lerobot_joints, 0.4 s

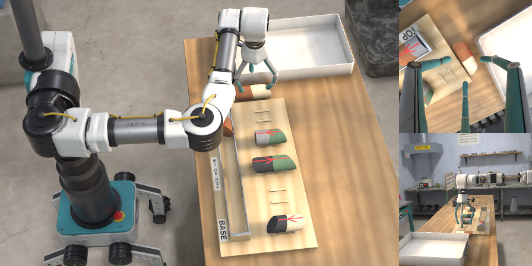R joints 95 7 -84 87 88 -89 47, 610 146 892, 2 11 -99, 84 54 8, 83, tips 0 -48 200, 41 24 200, -41 23 199. Torso joints 267. Camera 470 -1030 2228, -3 59 -80, 100 -3 -6
{"j1.pos": 95.2, "j2.pos": 6.9, "j3.pos": -84.3, "j4.pos": 86.8, "j5.pos": 88.4, "j6.pos": -88.8, "j7.pos": 46.8, "grip.pos": 47, "thumb_x.pos": 0.0, "thumb_y.pos": -47.9, "thumb_z.pos": 199.8, "index_x.pos": 41.3, "index_y.pos": 24.2, "index_z.pos": 199.5, "middle_x.pos": -41.2, "middle_y.pos": 23.5, "middle_z.pos": 199.2, "t1.pos": 267.1}

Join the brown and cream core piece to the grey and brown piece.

{"j1.pos": 95.3, "j2.pos": 5.6, "j3.pos": -84.7, "j4.pos": 84.6, "j5.pos": 89.4, "j6.pos": -90.1, "j7.pos": 46.0, "grip.pos": 47, "thumb_x.pos": 0.0, "thumb_y.pos": -47.7, "thumb_z.pos": 199.8, "index_x.pos": 41.2, "index_y.pos": 23.7, "index_z.pos": 199.6, "middle_x.pos": -40.6, "middle_y.pos": 24.1, "middle_z.pos": 200.0, "t1.pos": 267.3}
